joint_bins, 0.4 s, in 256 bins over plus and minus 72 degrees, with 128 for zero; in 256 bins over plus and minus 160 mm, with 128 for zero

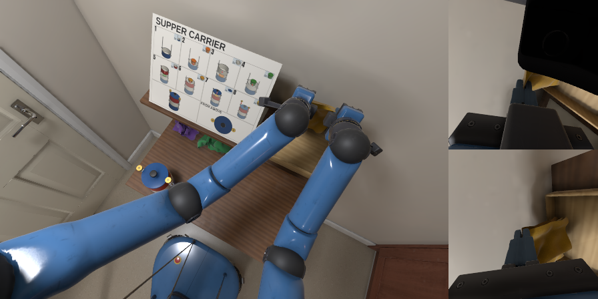R joints -1 37 95 1 -77 -89, 772 -196 491, 82 3 -58, -58 0 -82, 3. L joints -29 48 73 -23 -71 -64, 771 -80 492, 82 -4 -58, -58 0 -82, 3. Torso joints 841. Base. Camera 293 -51 1037, 36 17 -92, 47 -88 2

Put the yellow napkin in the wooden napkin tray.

128 126 127 128 131 128 7 128 127 127 128 130 129 11 128 128 128 128
